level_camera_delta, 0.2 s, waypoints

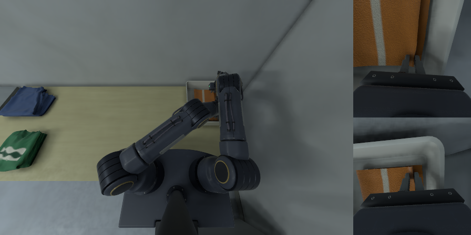R 307 778 665, 0 95 32, 100 0 0, 12. L 304 779 421, 17 96 21, 99 -17 0, 14. Base. Head 0 62. Camera 813, 0 88 47, 100 0 0

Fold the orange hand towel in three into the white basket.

R503500500500500500504 L503499501500500500502 B500500500
